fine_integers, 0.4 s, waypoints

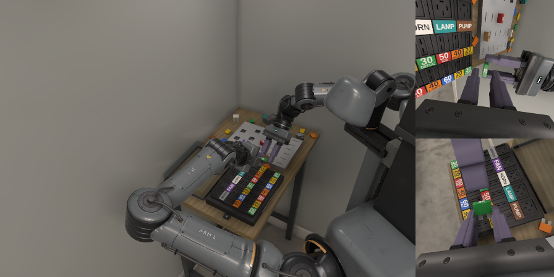R 524 -13 120, -24 59 -77, 93 37 -1, 28. L 505 38 153, 29 -70 -65, 25 -60 76, 22. Base. Camera -190 503 948, 72 -28 -64, -42 -91 -7
52443,-1251,12009,-14113,-20812,-5045,2809,50518,3790,15302,22419,4415,2039,2194,0,0,0

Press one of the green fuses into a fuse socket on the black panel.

52436,-1266,12002,-14125,-20808,-5031,2390,51407,1287,13287,22421,4408,2044,2194,5,-6,-3
